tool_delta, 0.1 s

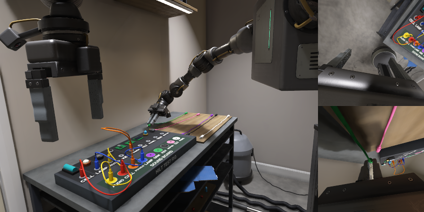R -64 309 1110, -48 57 -67, 80 -2 -59, 11. L -138 80 320, 0 100 0, 25 0 97, 110. Base. Camera 364, -1 19 98, 100 5 0

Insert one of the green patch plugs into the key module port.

R454503475503502521489 L500500500 B500500500
